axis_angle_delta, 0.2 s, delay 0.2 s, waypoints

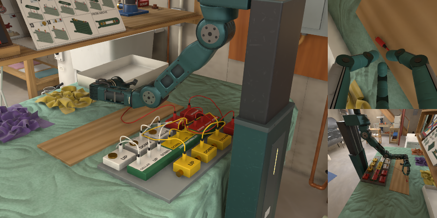R 586 -133 862, 10 -70 -71, -10 70 -70, 15, tips 0 -16 153, 14 8 152, -13 8 152. Base. Camera -488 1075 1549, 53 -74 -42, -81 -59 2

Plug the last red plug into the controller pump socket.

position: 0.3 -2.7 -2.6; gripper: 1.6; thumb: 0.0 0.0 -0.1; index: 0.0 0.0 0.0; middle: -0.1 0.1 0.0
base: 0.0 0.0 0.0
